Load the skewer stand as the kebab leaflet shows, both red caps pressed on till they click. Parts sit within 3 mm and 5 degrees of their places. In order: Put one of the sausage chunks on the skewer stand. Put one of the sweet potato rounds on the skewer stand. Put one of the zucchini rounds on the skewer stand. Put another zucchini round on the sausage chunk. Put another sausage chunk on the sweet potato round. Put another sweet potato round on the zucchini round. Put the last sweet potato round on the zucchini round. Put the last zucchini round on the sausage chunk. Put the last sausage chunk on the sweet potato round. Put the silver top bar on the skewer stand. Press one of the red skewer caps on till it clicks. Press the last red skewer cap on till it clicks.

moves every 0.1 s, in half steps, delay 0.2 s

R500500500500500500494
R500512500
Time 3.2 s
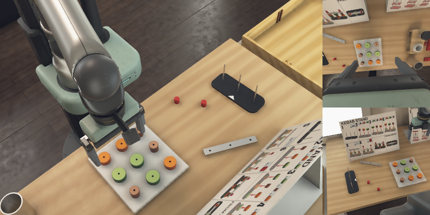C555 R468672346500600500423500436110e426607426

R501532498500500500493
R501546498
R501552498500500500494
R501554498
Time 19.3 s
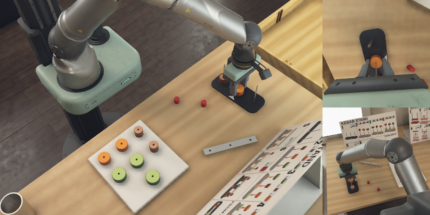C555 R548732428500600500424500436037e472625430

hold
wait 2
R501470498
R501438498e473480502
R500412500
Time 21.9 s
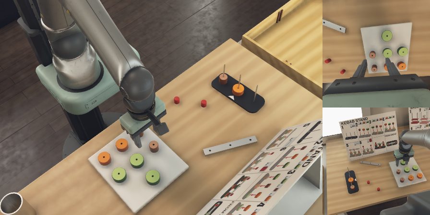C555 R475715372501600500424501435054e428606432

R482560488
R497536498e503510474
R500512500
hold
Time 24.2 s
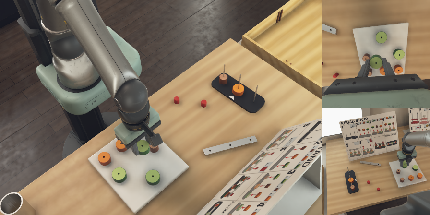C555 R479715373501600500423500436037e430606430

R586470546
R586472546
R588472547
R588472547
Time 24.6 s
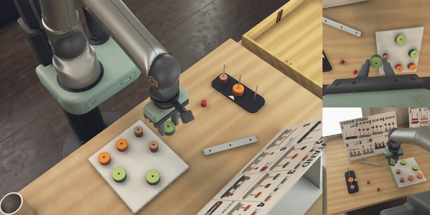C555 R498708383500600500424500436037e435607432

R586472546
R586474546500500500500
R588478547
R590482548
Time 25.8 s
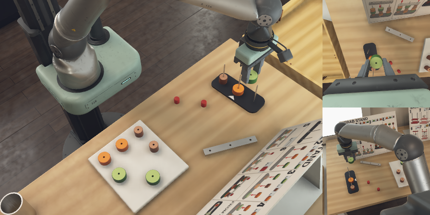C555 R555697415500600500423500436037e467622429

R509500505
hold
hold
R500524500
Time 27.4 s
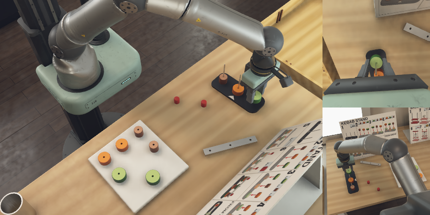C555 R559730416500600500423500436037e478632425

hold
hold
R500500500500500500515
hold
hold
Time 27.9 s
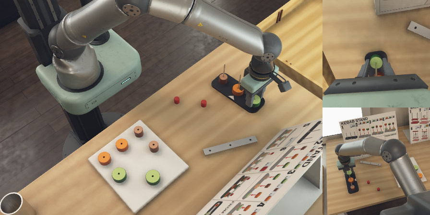C555 R559732417500600500423500436037e479633425

hold
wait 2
R500470500
R500438500
R500412500
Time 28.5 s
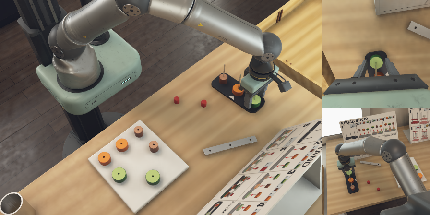C555 R559731417500600500423500436052e478632426

R497404498
R478412483e463468499
R458432466500500500503
R436468449
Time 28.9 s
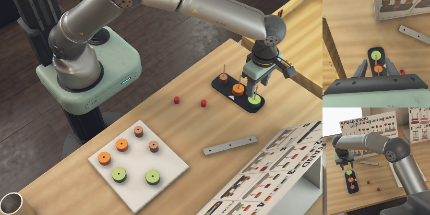C555 R558712416501600500423500436052e471625427

R422496441
R414508434
R414508434
R416508436
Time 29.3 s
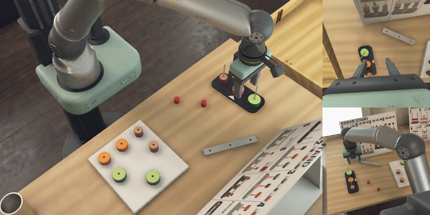C555 R543706404501600500423500436055e459618425

R415508433500500503503
R415508433
R416508436500500500504
R416508436
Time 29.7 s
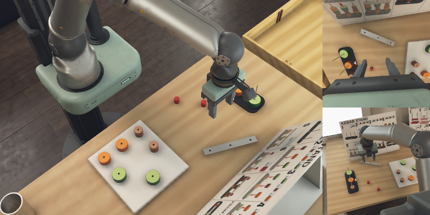C555 R525708389500600500424500436058e448613424

R416508436
R415508433
R415508433
R414510434
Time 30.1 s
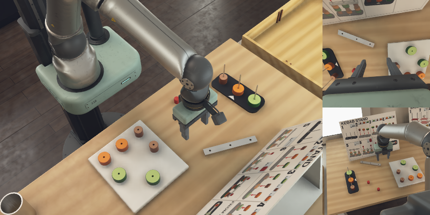C555 R506710375501600500424500435061e440611422

R417514437500502500503
R425532443e475510470
R437554450
R459564468
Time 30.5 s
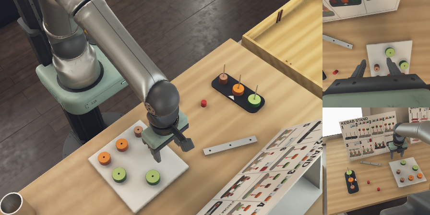C555 R488713361501600500423501436064e434612418

R483560486
R497538498
hold
hold
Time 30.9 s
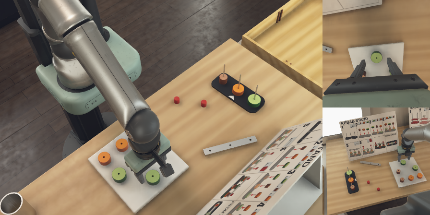C555 R481726355501600500423501436064e434615411

hold
R501514498
R501528498
R501526498
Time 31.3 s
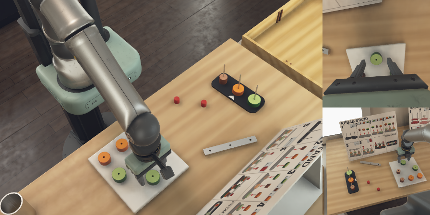C555 R481727355501600500423500436064e434615411

R500514500500500500471
hold
R500502500
R500502500
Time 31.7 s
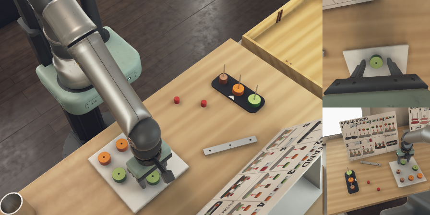C555 R481731354500600500423500436039e435617409

hold
R500502500500500500496
hold
R500498500500500500507
R502474501
R503446505
R515430522
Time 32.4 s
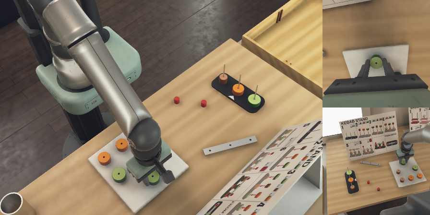C555 R481731354500600500423500436037e435616410

R529428544
R543442562
R551460574
R556470580
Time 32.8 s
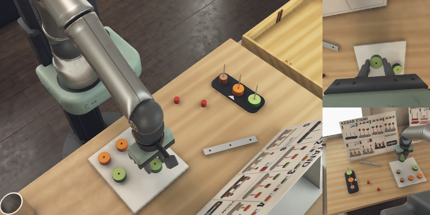C555 R485716361501600500423500436037e433610421

R555472582
R553472581
R553472581
R556472580
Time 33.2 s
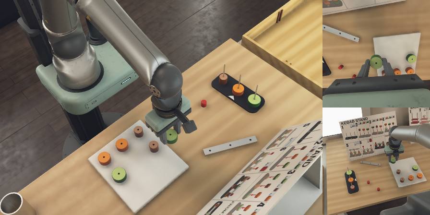C555 R497709379500600500423500436037e435607430

R556472580
R555474582
R557478583
R558482582
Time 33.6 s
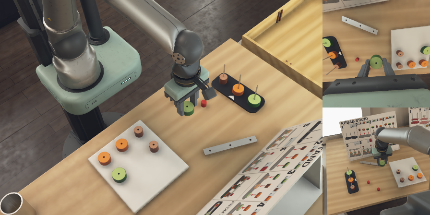C555 R509703397500600500423500436037e437606436

R558486582
R557490583
R557492583
R557492583
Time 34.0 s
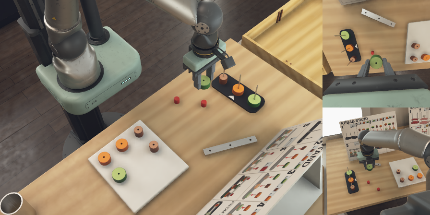C555 R522699415500600500423500436037e442607438

R556494580
R549496570
R536496554e529510495
R518498529
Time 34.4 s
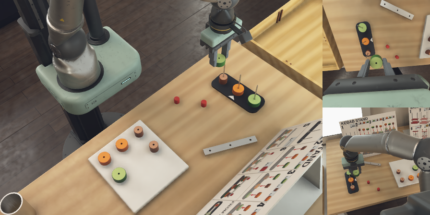C555 R534697433500600500423500436037e449609439

hold
R500500500
hold
R500504500
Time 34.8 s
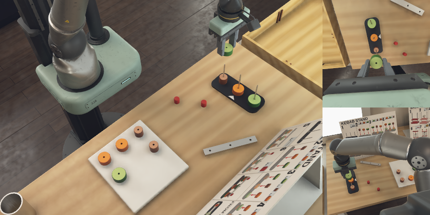C555 R537697439500600500423500436037e451610439

R500524500
R501546498
R501558498
R500560500
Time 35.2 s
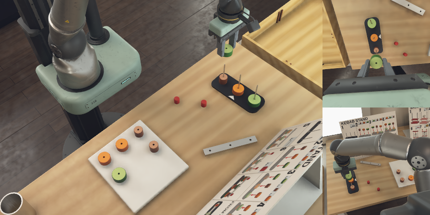C555 R537701439500600500423500436037e453611438

R500550500
R499540502
R499548502
R500560500
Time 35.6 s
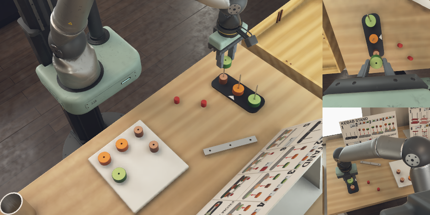C555 R537713439500600500423500436037e457613436

R501556498
R500540500
R500520500
R500506500
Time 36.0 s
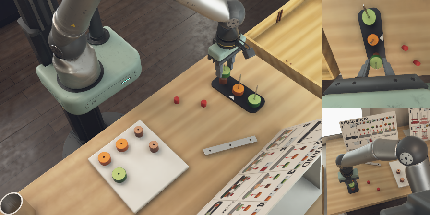C555 R537724439500600500423500436037e462616434

hold
hold
R498500499500500500515
hold
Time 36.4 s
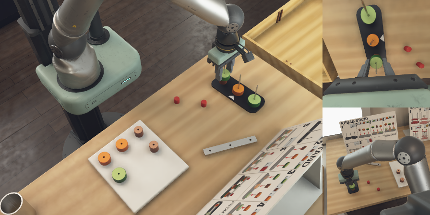C555 R537726439500600500423500436037e462617434

R500500500
hold
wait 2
R500470500
R498438499
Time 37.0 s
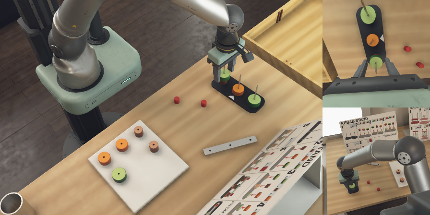C555 R537726439501600500423500436052e462617434

R495412496
R486410492
R457438471
R427476450
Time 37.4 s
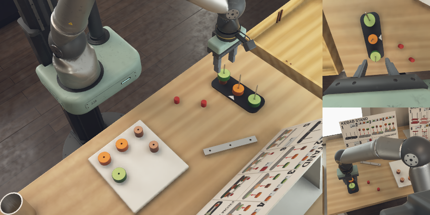C555 R536709438501600500423501436052e454611437

R413498439
R412504440
R410508439
R410508439
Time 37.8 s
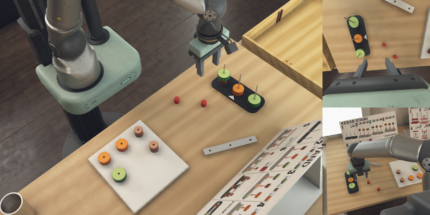C555 R518706425501600500423501436052e439606441

R412508440
R413508439
R413508439
R410508439
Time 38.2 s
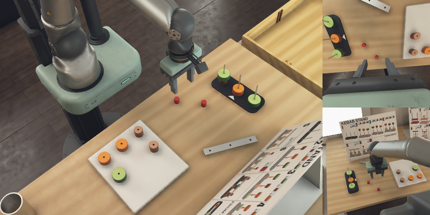C555 R499708412501600500423501436052e429603446

R410508439
R415512440
R423532446499500502500
R434554455
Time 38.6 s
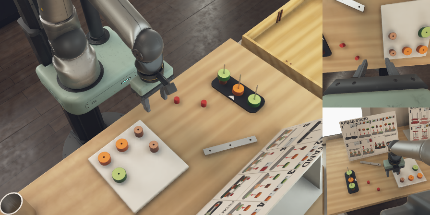C555 R480710398501600500423501436052e424602449

R458564472
R482560488
R495536496
R498512499
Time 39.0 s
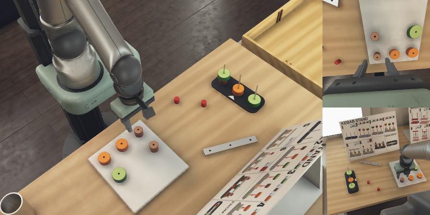C555 R470723392500600500423500436052e426603442

hold
hold
R503520500
R503536500
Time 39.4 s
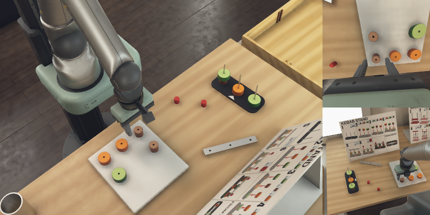C555 R470725391500600500423500436052e426603441

R501532498
R500518500500500500470
R500508500
R500504500
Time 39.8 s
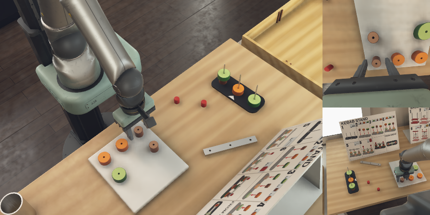C555 R470731391500600500423500436044e429605436

hold
hold
R500502500500500500495
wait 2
R502472501500500500507
R508442503
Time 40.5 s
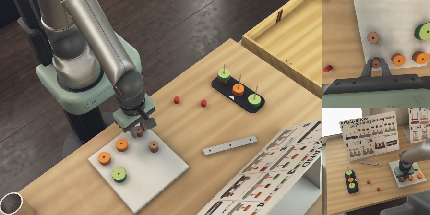C555 R470731391500600500423500436025e429605435

R530426514
R557430525
R578446536
R590464541
